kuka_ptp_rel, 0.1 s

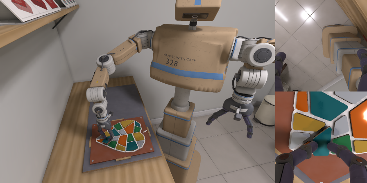R joints 74 25 -97 54 -70 -4 28, 460 -300 58, 0 0 -100, -2 100 0, 16, tips 0 -14 146, 0 19 147. L joints 119 40 -110 125 -77 17 -96, 324 261 284, 0 0 -100, 0 -100 0, 126, tips 0 75 146, 0 -74 147. Torso joints 624. Base. Camera 868 157 753, -72 -42 -55, -49 87 -3

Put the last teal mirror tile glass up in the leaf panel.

R: PTP_REL {A1 -0.07, A2 -0.31, A3 -0.03, A4 -0.81, A5 0.04, A6 0.20, A7 0.05}
R: GRIP(1.2)
